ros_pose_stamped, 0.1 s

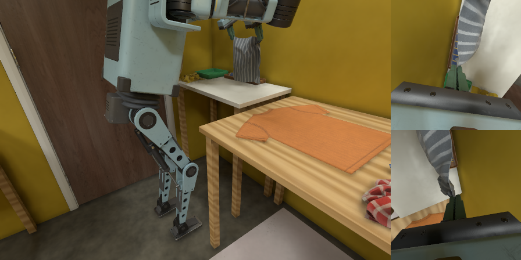R 547 -129 1070, 43 0 -90, 90 -1 43, 2. L 550 81 1070, 41 0 -91, -91 1 -41, 2. Base. Camera -351 -909 1127, 46 77 -44, 84 -54 -6
right_pose: {position: {x: 0.5469, y: -0.1290, z: 1.0698}, orientation: {x: 0.693, y: 0.687, z: 0.155, w: 0.154}}
right_gripper: {position: 0.0019}
left_pose: {position: {x: 0.5503, y: 0.0812, z: 1.0701}, orientation: {x: -0.686, y: 0.697, z: -0.149, w: 0.149}}
left_gripper: {position: 0.0017}
base: {forward: 0.0000, left: 0.0000, turn_left: 0.000}

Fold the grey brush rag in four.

right_pose: {position: {x: 0.5468, y: -0.1539, z: 1.0604}, orientation: {x: 0.693, y: 0.687, z: 0.155, w: 0.154}}
right_gripper: {position: 0.0029}
left_pose: {position: {x: 0.5507, y: 0.0633, z: 1.0614}, orientation: {x: -0.686, y: 0.696, z: -0.150, w: 0.150}}
left_gripper: {position: 0.0027}
base: {forward: 0.0002, left: 0.0001, turn_left: 0.000}
